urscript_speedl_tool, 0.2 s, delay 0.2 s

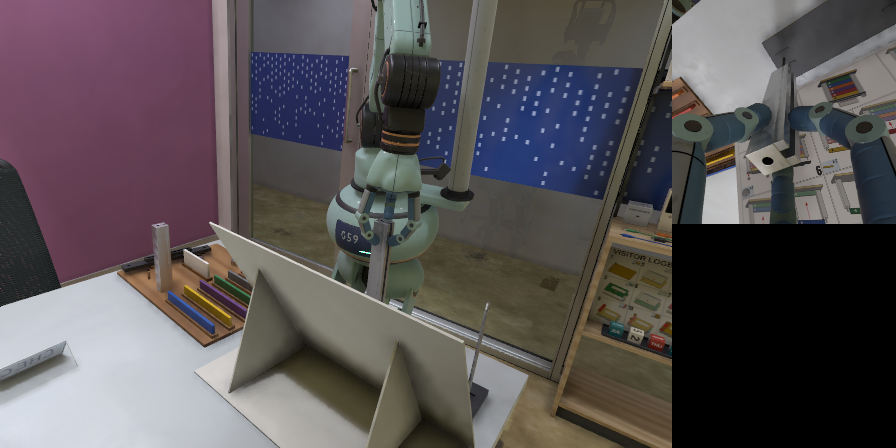R 102 250 638, -2 100 3, -16 3 -99, 18, tips 0 -20 146, 12 5 143, -16 8 145. Base. Camera 491, 2 34 94, 100 -7 0

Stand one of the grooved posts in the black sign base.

speedl(in_tool([0.004, -0.001, 0.145, 0.00, 0.00, 0.00]), a=5)
rq_move(250)
set_thumb([0.000, 0.000, 0.000])
set_index([0.000, 0.000, 0.000])
set_middle([0.000, 0.000, 0.000])
set_base([0.000, 0.000, 0.00])
